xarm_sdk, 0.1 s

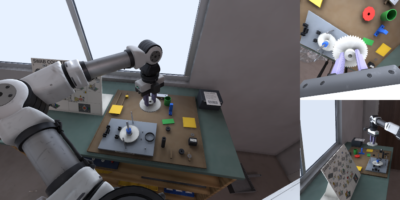R 637 -171 195, 1 -1 -100, 30 -95 1, 29. Base. Head -20 43. Camera 248 -28 596, 68 -25 -69, -34 -94 0
arm.set_servo_cartesian([636.7, -170.8, 195.0, 179.3, -0.1, 17.5])
arm.set_gripper_position(222)
base.move(0.0, 0.0, 0.0)
head.move(-20.0, 43.4)

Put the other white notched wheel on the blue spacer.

arm.set_servo_cartesian([625.9, -115.3, 193.6, 179.6, 0.0, 17.5])
arm.set_gripper_position(4)
base.move(-0.1, -0.1, 0.0)
head.move(-20.2, 43.4)
